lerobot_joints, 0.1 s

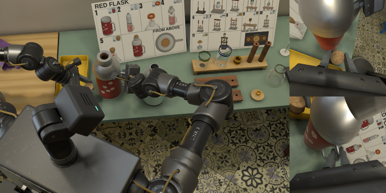R joints 87 8 -109 99 -24 -34 -136, 566 123 146, 50 61 -61, 65 21 73, 14. L joints 73 66 -91 132 -41 -20 -91, 450 233 127, 39 -52 -77, -80 -60 0, 39. Torso joints 706. Base. Camera -149 -326 1320, 47 23 -85, 44 -90 0
{"right_j1.pos": 87.1, "right_j2.pos": 7.9, "right_j3.pos": -108.6, "right_j4.pos": 99.2, "right_j5.pos": -24.2, "right_j6.pos": -34.4, "right_j7.pos": -136.2, "right_grip.pos": 13, "left_j1.pos": 73.5, "left_j2.pos": 65.9, "left_j3.pos": -90.5, "left_j4.pos": 132.2, "left_j5.pos": -40.9, "left_j6.pos": -19.5, "left_j7.pos": -90.8, "left_grip.pos": 36, "t1.pos": 705.7, "forward.pos": 0.0, "left.pos": 0.0, "turn_left.pos": 0.0}

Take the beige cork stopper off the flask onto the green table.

{"right_j1.pos": 87.2, "right_j2.pos": 7.8, "right_j3.pos": -108.7, "right_j4.pos": 99.3, "right_j5.pos": -24.3, "right_j6.pos": -34.5, "right_j7.pos": -136.6, "right_grip.pos": 0, "left_j1.pos": 66.1, "left_j2.pos": 62.2, "left_j3.pos": -91.9, "left_j4.pos": 130.8, "left_j5.pos": -35.0, "left_j6.pos": -25.1, "left_j7.pos": -97.2, "left_grip.pos": 27, "t1.pos": 705.8, "forward.pos": 0.0, "left.pos": 0.0, "turn_left.pos": 0.0}
